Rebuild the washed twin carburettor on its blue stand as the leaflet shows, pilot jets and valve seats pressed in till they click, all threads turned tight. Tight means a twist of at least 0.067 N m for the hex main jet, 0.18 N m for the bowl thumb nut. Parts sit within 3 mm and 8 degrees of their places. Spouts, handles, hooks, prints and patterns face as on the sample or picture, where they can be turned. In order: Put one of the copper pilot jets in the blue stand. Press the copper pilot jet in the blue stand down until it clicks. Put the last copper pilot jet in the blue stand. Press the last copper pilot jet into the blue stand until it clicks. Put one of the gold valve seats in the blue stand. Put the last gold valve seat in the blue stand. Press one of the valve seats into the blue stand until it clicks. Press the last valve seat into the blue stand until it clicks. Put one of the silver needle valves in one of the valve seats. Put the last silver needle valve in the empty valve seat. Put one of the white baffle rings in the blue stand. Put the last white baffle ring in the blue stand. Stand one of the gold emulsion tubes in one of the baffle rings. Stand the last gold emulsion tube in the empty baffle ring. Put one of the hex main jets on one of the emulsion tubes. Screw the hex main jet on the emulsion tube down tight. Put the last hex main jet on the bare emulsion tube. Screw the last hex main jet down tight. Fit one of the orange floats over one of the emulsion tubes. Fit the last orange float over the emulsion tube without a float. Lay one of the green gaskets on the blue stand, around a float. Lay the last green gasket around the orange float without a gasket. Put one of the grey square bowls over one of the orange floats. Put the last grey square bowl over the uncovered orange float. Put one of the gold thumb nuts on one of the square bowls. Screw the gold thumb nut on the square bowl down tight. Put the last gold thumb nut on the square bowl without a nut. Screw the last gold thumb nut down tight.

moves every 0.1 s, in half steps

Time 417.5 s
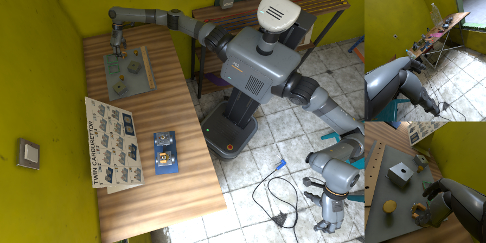C567 R393753479502600498466499406056t517510624i527583625m506583624r487540566e481697482 L614706245499600500483500598096t517513622i529394623m506393625r482393621e674703318

R498520504
R499506501
hold
hold
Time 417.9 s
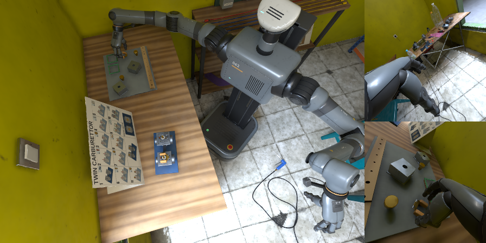C567 R393756480502600499466500406056t517510624i527583625m506583624r487540566e480698480 L614706245499600500483500598096t517513622i529394623m506393625r482393621e674703318

hold
R496510498
R493520496
R495522494499502501500
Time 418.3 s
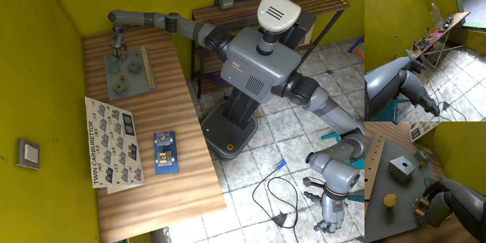C567 R392758479502600499466500406056t517510624i527583625m506583624r487540566e479698479 L614706245500600500483500598096t517513622i529394623m506393625r482393621e674703318

R497520497
R501512501
hold
R500500500
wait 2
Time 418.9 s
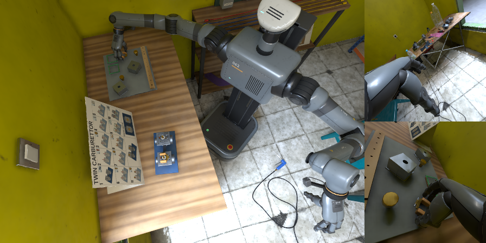C567 R392761479501600499465499406056t517510624i527583625m506583624r487540566e479700478 L614706245500600500483500598096t517513622i529394623m506393625r482393621e674703318

Rt500505500i500495500m500495500
hold
Rt500505500i500495500m500495500
Rt500504500i500495500m500495500
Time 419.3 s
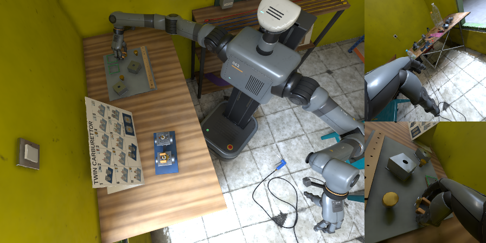C567 R392761479501600499465499406046t517515624i526578625m506578624r487540566e479700478 L614706245500600500483500598096t517513622i529394623m506393625r482393621e674703318

Rt500504500i499495500m500495500
Rt500499500i499494500m500495500
Rt500503500i500499500m500499500
Rt500508499i500498499m500499499r500500498
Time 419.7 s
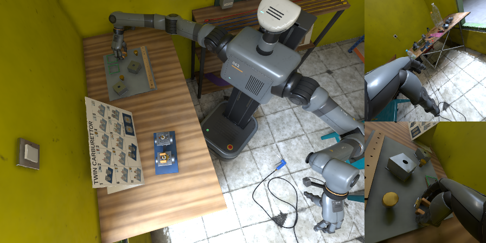C567 R392761479501600499465499406044t517514624i526575625m506575625r487540566e479700478 L614706245500600500483500598096t517513622i529394623m506393625r482393621e674703318

Rt501510499r500500497
Rt501510499i500496499m500496499
Rr500500497
Rr500500497
hold
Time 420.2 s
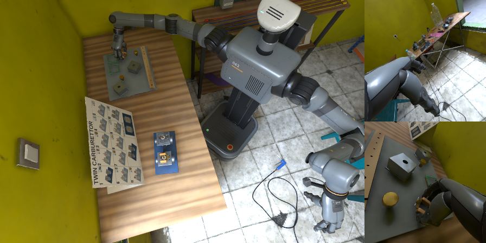C567 R392761479501600499465499406043t517516624i526576625m506576624r487541562e479700478 L614706245500600500483500598096t517513622i529394623m506393625r482393621e674703318

R500492500i500495500r500500497
R500478500
R503464492
R509454475500498500500r500501498
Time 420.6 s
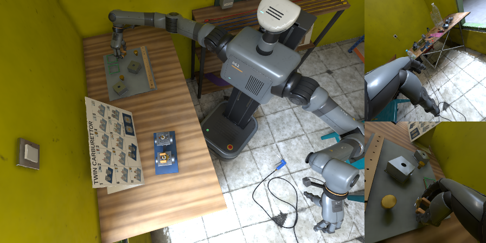C567 R392756479501600499465499406043t517516624i526576625m506576625r487541559e480698480 L614706245500600500483500598096t517513622i529394623m506393625r482393621e674703318

R517456451500496500500
R525464430500494500500
R531474413499492499500r500501499e534496531
R534478399499490499500e530496524
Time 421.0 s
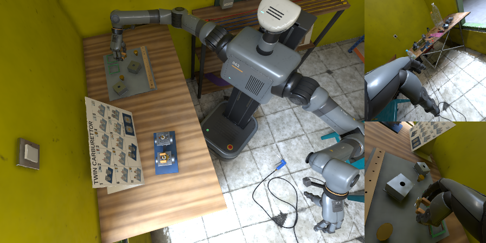C567 R397748465501600499469500405043t517516624i526576625m506576625r487542557e488697488 L614706245500600500483500598096t517513622i529394623m506393625r482393621e674703318

R539480389500490500500e526500519
R540482385499490501500e518500513
R543484382497490500500e505496506
R542484381499490499500
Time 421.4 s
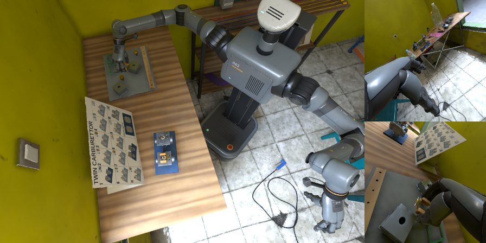C567 R405744440500600499476500403043t517516624i526576625m506576625r486542557e492696491 L614706245500600500483500598096t517513622i529394623m506393625r482393621e674703318

R540484382499490499500
R540484382499490499500
R542482384499490501500e479482487
R543482385499490501500e471472481
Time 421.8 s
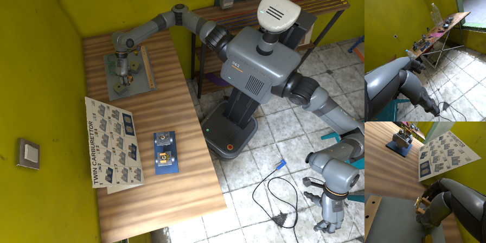C567 R414740414501600500483500401043t517516624i526576625m506576625r486542557e488693488 L614706245500600500483500598096t517513622i529394623m506393625r482393621e674703318

R544482387499492501500
R547482384499492501500
R550482387499490499500
R554482391499490499500
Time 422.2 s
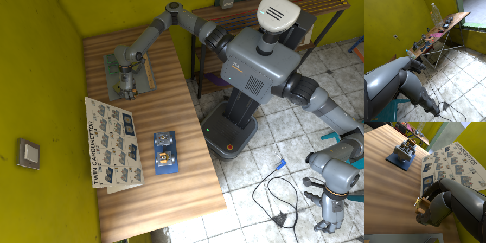C567 R423737392500600500489500401043t517516624i526576625m506576625r486542557e480686482 L614706245500600500483500598096t517513622i529394623m506393625r482393621e674703318

R558482393499490501500e463446455
R560482397499492501500e465460454
R565482400497492500500e463514452
R568482400497490500500e463548449 Le501496501
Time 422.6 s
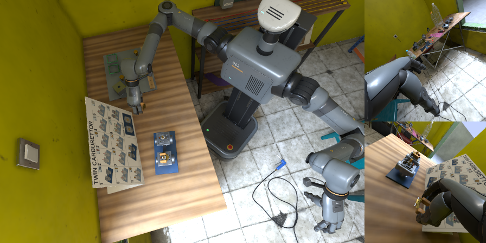C567 R439732366501600500498500400043t517516624i526576625m506576625r486542557e472681472 L614706245500600500483500598096t517513622i529394623m506393625r482393621e674703318

R571486400497490500500 Le494508497
R571484400499492501500
R569486404499492501500
R568488409499492499500
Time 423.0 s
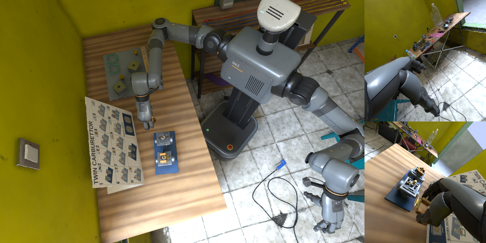C567 R455729344500600500505500400043t517516624i526576625m506576625r486542557e464692457 L614706245500600500483500598096t517513622i529394623m506393625r482393621e673704318

R562494420499492499500
R553504431499492501500
R538516450
R519526474
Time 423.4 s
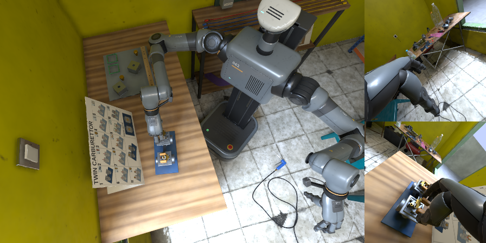C567 R466730329500600500510500401043t517516624i526576625m506576625r486542557e461699441 L614706245500600500483500598096t517513622i529394623m506393625r482393621e673704318

R506526492499498499500
hold
hold
hold
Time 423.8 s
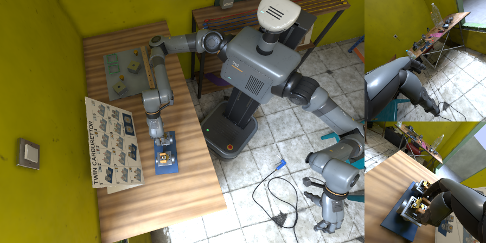C567 R467733328501600499511499401043t517516624i526576625m506576625r486542557e461701441 L614706245500600500483500598096t517513622i529394623m506393625r482393621e673704318

hold
hold
hold
R499502501
R501506501499500501500
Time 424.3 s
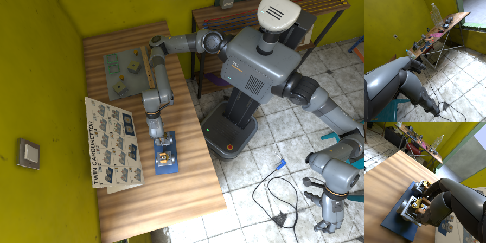C567 R467733328501600499511499401043t517516624i526576625m506576625r486542557e461701441 L614706245500600500483500598096t517513622i529394623m506393625r482393621e673704318

R501510501
R500512500
R500512500
R500510500
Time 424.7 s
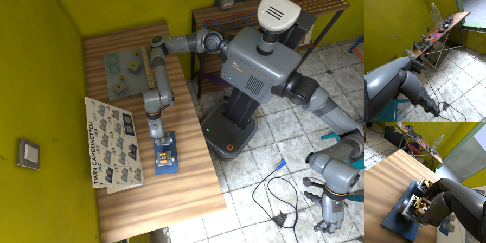C567 R467736328500600499511499401043t517516624i526576625m506576625r486542557e462702442 L614706245500600500483500598096t517513622i529394623m506393625r482393621e673704318

R500508500
R500508500
R500508500
R500506500
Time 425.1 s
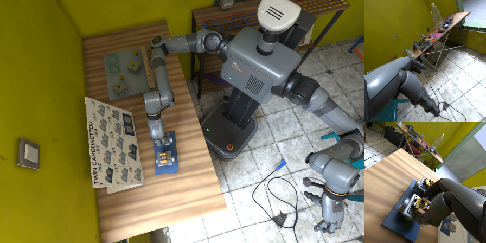C567 R467737328500600499511499401043t517516624i526576625m506576625r486542557e462703442 L614706245500600500483500598096t517513622i529394623m506393625r482393621e673704318

R500504500
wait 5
Rt500504500i500498500m500498500
Rt499500500i500499500m500499500
Rt500499500i500501500m500501500
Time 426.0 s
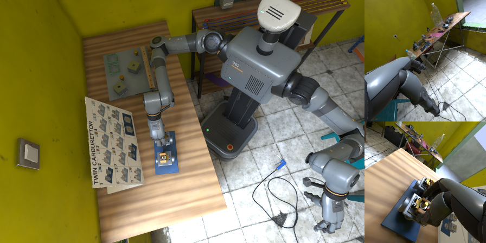C567 R467738328500600499511499401044t517516624i526576625m506576625r486542557e462703442 L614706245500600500483500598096t517513622i529394623m506393625r482393621e673704318

Rt500499500i500502500m500502500
Rt501498500i500503500m500503500
Rt500497500i500503500m500503500
Rt500496500i501505500m500504500r500499504
